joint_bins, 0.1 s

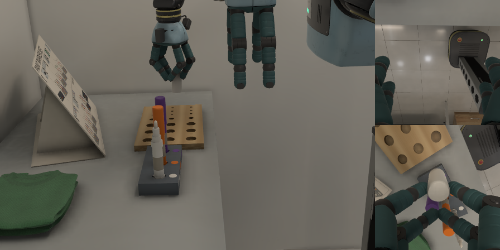R joints 75 46 -75 112 -99 98 94, 432 -154 223, 0 -1 -100, -87 49 0, 20, tips 19 -17 130, 19 19 131, -19 7 127, -19 -6 127. L joints 114 97 -83 132 -70 115 -51, 293 361 377, 0 0 -100, 0 -100 0, 112, tips 19 66 131, 19 -66 131, -19 -66 131, -19 66 131. Torso joints 791. Base. Camera 362 1048 560, 3 -93 -37, -100 -2 -4

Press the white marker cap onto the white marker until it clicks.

132 112 128 117 128 131 132 12 128 128 128 128 128 128 128 128 128 128 128 128 128 128 128 128 128 128 128 255 128 128 128 128 128 128 128 128 128 128 128 128 128 128 128 128
